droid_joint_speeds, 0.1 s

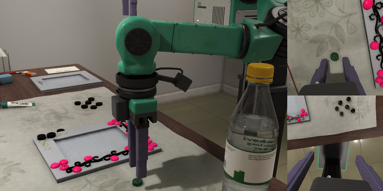R joints 115 20 -94 83 -67 97 -116, 390 11 1118, 0 0 -100, 0 -100 0, 80. L joints 37 56 -33 82 63 -95 16, 479 423 874, 0 0 -100, 8 -100 0, 28. Torso joints 779. Camera 603 887 1171, -27 -91 -32, -96 28 0

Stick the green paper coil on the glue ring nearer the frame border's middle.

[0.00, 0.00, 0.00, 0.01, 0.00, 0.00, 0.01, 0.00, -0.06, -0.07, -0.05, -0.14, -0.06, 0.16, -0.06, 0.65, 0.000]
